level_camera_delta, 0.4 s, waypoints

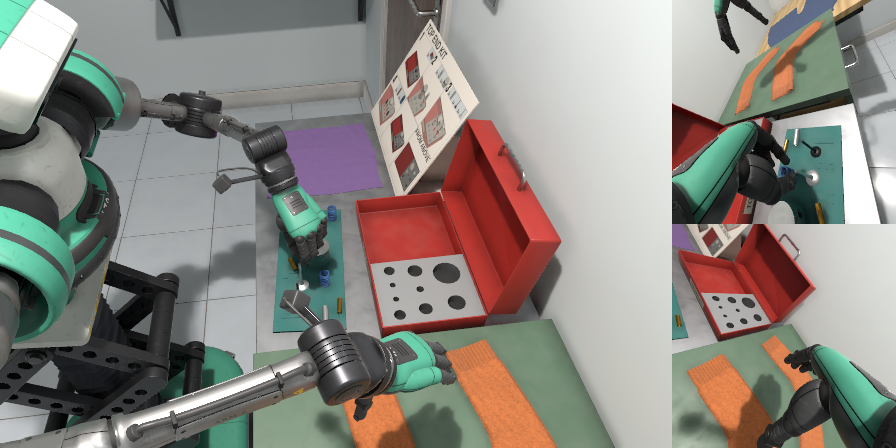R 57 642 338, 0 100 0, 80 0 60, 96, tips 15 -12 123, 21 106 124, 4 106 125, -13 107 122, -28 104 102. L -95 740 662, 0 100 0, -59 0 81, 4, tips 16 -33 123, 16 -60 124, 6 -44 74, -10 -40 65, -21 -39 59. Base. Camera 836, -2 70 71, 100 3 0

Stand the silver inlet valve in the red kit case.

R500500500t500500500r500500500 L499512501500500500505t499503501i499496501m500500500r500500500l501500501
